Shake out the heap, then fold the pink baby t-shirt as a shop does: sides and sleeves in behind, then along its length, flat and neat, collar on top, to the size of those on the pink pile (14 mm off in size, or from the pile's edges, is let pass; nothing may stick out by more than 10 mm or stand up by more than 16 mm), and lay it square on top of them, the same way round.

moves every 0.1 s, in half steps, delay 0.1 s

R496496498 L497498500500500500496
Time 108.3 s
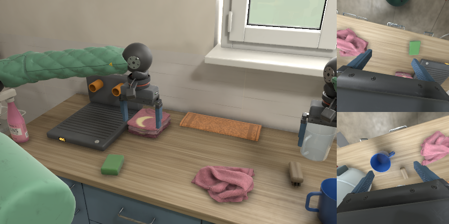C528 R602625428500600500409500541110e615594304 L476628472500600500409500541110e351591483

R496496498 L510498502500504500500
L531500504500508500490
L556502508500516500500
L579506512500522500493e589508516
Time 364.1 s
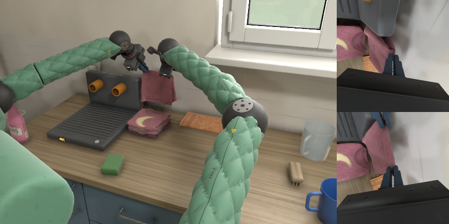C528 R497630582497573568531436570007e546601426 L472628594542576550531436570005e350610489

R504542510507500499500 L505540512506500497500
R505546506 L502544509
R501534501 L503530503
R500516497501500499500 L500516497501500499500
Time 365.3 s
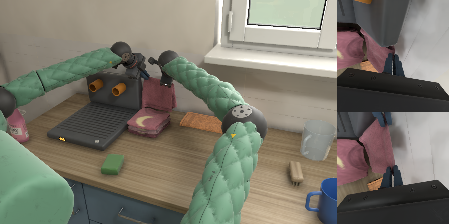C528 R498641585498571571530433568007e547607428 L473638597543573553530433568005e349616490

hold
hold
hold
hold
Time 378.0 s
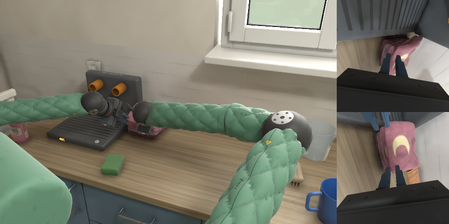C528 R476666536500566575528428564015e569603412 L451666547545569557529428564015e307629475

R504448496481500509500e487478501 L501450501481500509500e531466513
R502446496481500509500 L501448501481500509500
R503460497481500509500 L501458501481500509500
R504468502483500508500 L504466507483500508500
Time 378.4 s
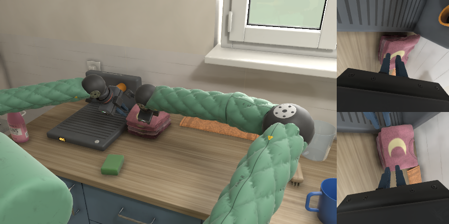C528 R477656536496576565533440573015e568598411 L451656547540578547533440573015e310622476

R509474510483500508500 L509474516483500508500
R512478519484500506500 L512478525484500509500
R516480526484500506500 L516480529486500508500
R520482533484500506500 L517480536484500506500
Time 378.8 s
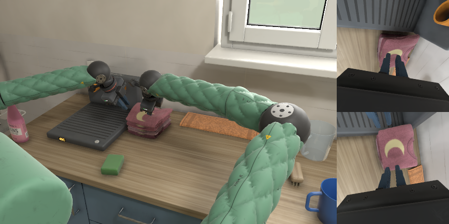C528 R479652539491583555536451580015e566598412 L453652552536586537536451579015e317618479

R524484541484500509500 L521484543484500506500
R527488544486500508500 L524488546486500508500e577488530
R523492536488500505500 L521492538488500508500
R516492526493500504500 L516492529491498505500
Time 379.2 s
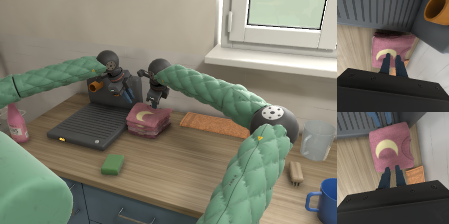C528 R484649549487588545538463585015e562602417 L457649561531591526539463584015e329615484

R509496513496500501500 L507494513
L503494500500500500500
hold
hold
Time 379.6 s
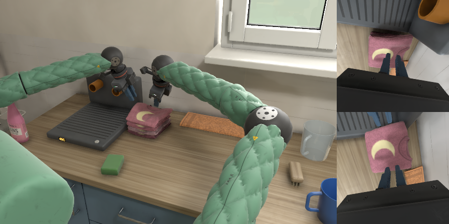C528 R485649552485590542538466586015e559604419 L458649564530593523539466586015e334614485

L501498499
hold
R503498497 L501498499
R503496497 L501498499
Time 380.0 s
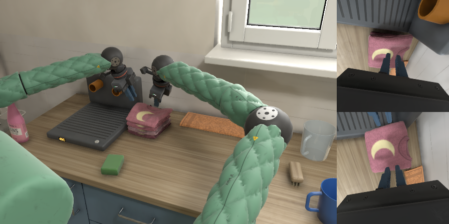C528 R485649552486590542538466586015e559604419 L458649565530593523539466586015e334614485

hold
hold
hold
R505500506497504503503 L505500506498500504503
R511504517493508507508 L512504516495500507508
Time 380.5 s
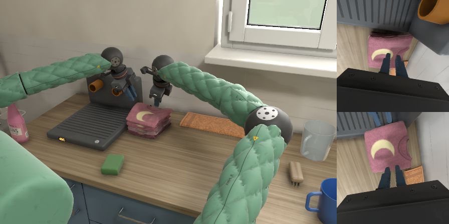C528 R486649552486590542538466586015e560604419 L458649565530593523539466586015e335614486

R517510530490512509500 L521508529494498511500
R522514539487516512505 L525510539492498512505
R524514543484518512500 L528510542491498514500
R524510543484518512505 L524510541492498515504
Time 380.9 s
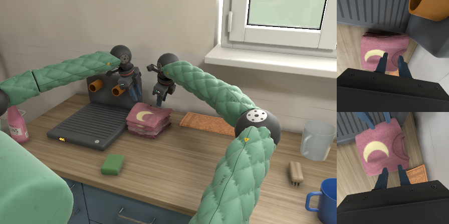C528 R489652559482592535549477584028e555608424 L463652572522596518540474588028e345613489

R521510540484518512500 L525508539494498514500
R524510541485518511505 L525508539494498514505
R522510542487516512500 L527510541492496515500
R522512542487516512500 L525510539492496515503
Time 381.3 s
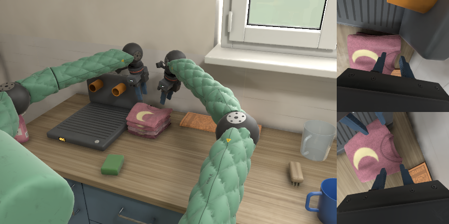C528 R494655569478594526561492579038e543613431 L468655582512599512541484590037e362613492

R519510532487514509500 L521508532494498511500
R511506517491510505500 L513504520497500508500
R504500504497506503500 L508498509
R506496495500504500503
